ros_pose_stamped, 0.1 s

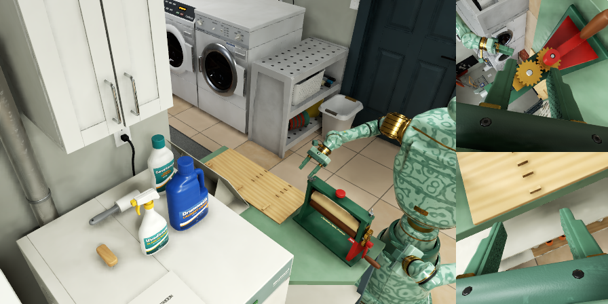R 240 -531 875, 74 -16 -65, -21 -98 1, 62. L 485 11 978, -53 -71 -47, 71 -7 -70, 36. Base. Camera 1530 198 2098, -56 -56 -61, -71 70 1
right_pose: {position: {x: 0.2397, y: -0.5307, z: 0.8752}, orientation: {x: 0.903, y: -0.094, z: 0.416, w: 0.047}}
right_gripper: {position: 0.0619}
left_pose: {position: {x: 0.4850, y: 0.0110, z: 0.9782}, orientation: {x: 0.520, y: 0.682, z: -0.515, w: 0.004}}
left_gripper: {position: 0.0358}
base: {forward: 0.0000, left: 0.0000, turn_left: 0.000}

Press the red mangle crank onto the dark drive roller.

right_pose: {position: {x: 0.2397, y: -0.5309, z: 0.8751}, orientation: {x: 0.903, y: -0.094, z: 0.416, w: 0.047}}
left_pose: {position: {x: 0.4855, y: 0.0176, z: 0.9948}, orientation: {x: 0.520, y: 0.680, z: -0.516, w: 0.003}}
base: {forward: 0.0000, left: 0.0001, turn_left: 0.000}
